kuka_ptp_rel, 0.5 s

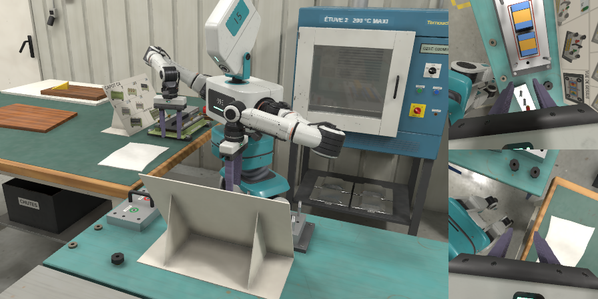R joints 128 44 -104 131 -62 83 -145, 300 -151 1066, 1 0 -100, 73 -68 0, 57. L joints 101 82 -84 139 -76 100 0, 283 308 1023, 0 0 -100, 85 53 0, 52. Torso joints 387. Base. Camera 947 1294 1622, -50 -79 -37, -85 53 1

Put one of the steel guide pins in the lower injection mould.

R: PTP_REL {A1 0.02, A2 -0.07, A3 0.02, A4 0.03, A5 0.02, A6 -0.02, A7 0.08}
L: PTP_REL {A1 -0.61, A2 -13.70, A3 -6.93, A4 -0.50, A5 -4.91, A6 -6.87, A7 10.61}
